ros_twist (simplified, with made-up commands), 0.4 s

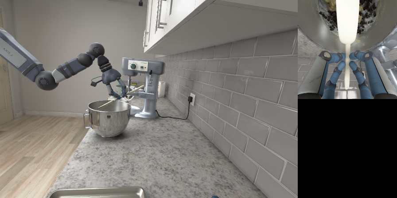R -101 567 220, -9 48 -87, -80 48 35, 18, tips 0 -16 144, 17 0 144, 0 17 144, -17 -1 144. Base. Camera 694 631 396, -97 11 -22, 9 99 9

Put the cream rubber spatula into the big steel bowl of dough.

twist: {linear: {x: -0.001, y: 0.004, z: -0.106}, angular: {x: 0.06, y: 0.00, z: 0.00}}
gripper: {position: 0.003}
thumb: {thumb_x: 0.000, thumb_y: 0.000, thumb_z: 0.000}
index: {index_x: 0.000, index_y: 0.000, index_z: 0.000}
middle: {middle_x: 0.000, middle_y: 0.000, middle_z: 0.000}
ring: {ring_x: 0.000, ring_y: 0.000, ring_z: 0.000}
cmd_vel: {linear: {x: 0.000, y: 0.000}, angular: {z: 0.000}}
